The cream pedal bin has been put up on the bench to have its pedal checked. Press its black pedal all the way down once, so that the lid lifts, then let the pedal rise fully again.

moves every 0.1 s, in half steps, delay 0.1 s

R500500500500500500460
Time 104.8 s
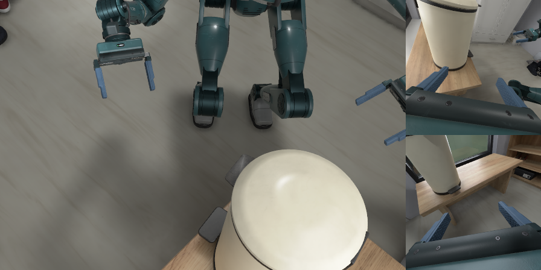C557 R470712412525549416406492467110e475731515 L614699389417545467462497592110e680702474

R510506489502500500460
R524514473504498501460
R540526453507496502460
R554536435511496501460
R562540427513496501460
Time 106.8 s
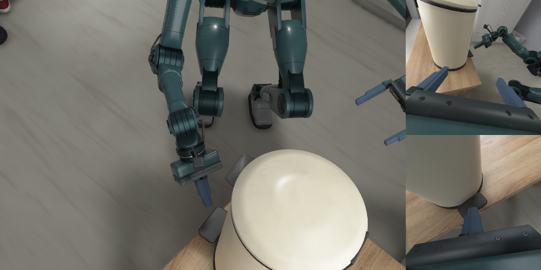C557 R522743352532574441412499452000e492726455 L614699389417545467462497592110e680702474

R501500498
hold
hold
R508502492
R519504479
R526514471e502484477
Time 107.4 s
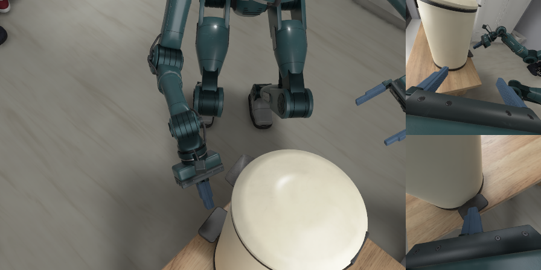C557 R523744351532575442412500452000e492724454 L614699389417545467462497592110e680702474

R520530474e498486482
R512540483
R506540492
R502534500
R500532502
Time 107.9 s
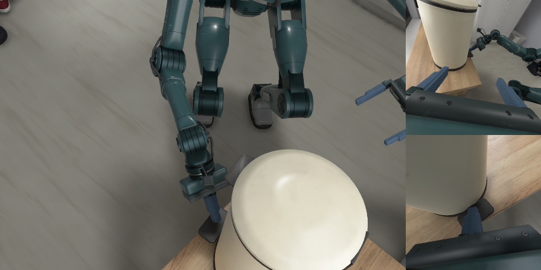C557 R528751346532575442412500452000e493722450 L614699389417545467462497592110e680702474

R500526500
R500526500
R500532500
R500542500
R500546500
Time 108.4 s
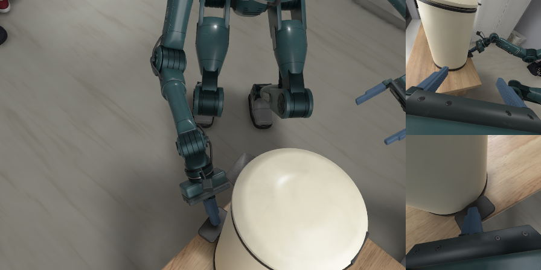C557 R528755346533574441412500452000e493723451 L614698390417545467462498592110e680702474

R500548500
R500544500
R500542500
R500536500
R500532500
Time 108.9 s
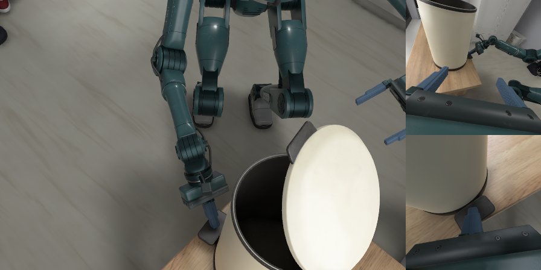C557 R528760346533573441413500452000e494723451 L614699390417545467462497592110e680702474

hold
hold
hold
hold
R498506500
R499492502
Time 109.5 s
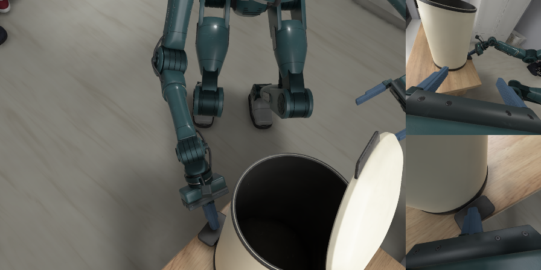C557 R528762346533574441413500452000e494723451 L614699390417545467462497592110e680702474

R499478502
R500466500
R500464498
R500460500
R497452505e498498499
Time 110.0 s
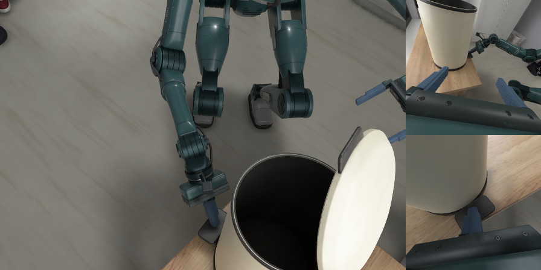C557 R528755346532575442412500452000e493722450 L614699389417545467462497592110e680702474

R495444512500500500540
R484440529500500500540
R474438546500500500540
R465442564500500500540
R458452579500500500540e455518550
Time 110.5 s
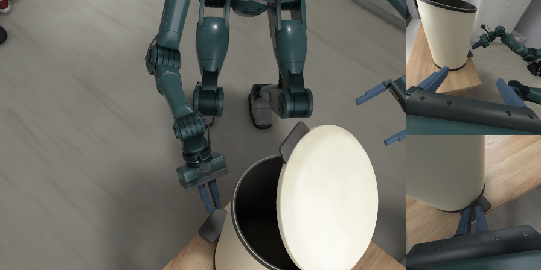C557 R525742352532574441412500452017e489723453 L614699389417545467462497592110e680702474

R453466584500498500540e455520559
R454474581502498500540
R463484565502500500540
R473490548500500500540
R486498526500500500540
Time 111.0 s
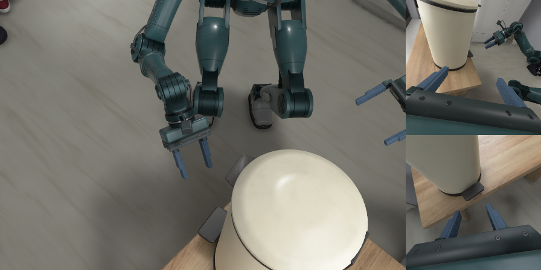C557 R514732371532574441412500452062e477727466 L614699389417545467462497592110e680702474

R496500509500500500539
hold
R500500500
hold
hold
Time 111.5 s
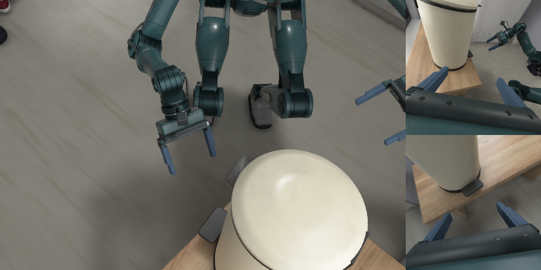C557 R512732374532574441412500452107e475728469 L614699389417545467462497592110e680702474

hold
hold
hold
hold
hold
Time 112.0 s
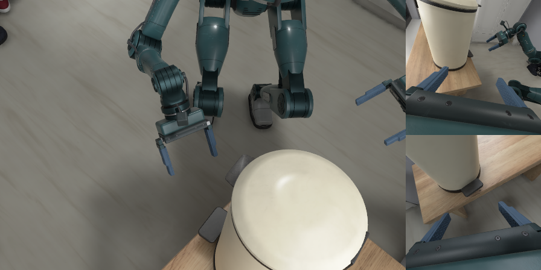C557 R512732374532574441412500452110e475728469 L614699389417545467462497592110e680702474

hold
hold
hold
hold
hold
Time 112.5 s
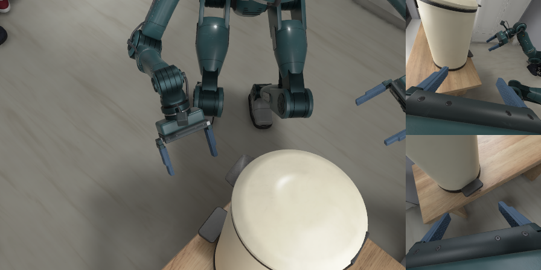C557 R512732374532574441412500452110e475728469 L614699389417545467462497592110e680702474

done
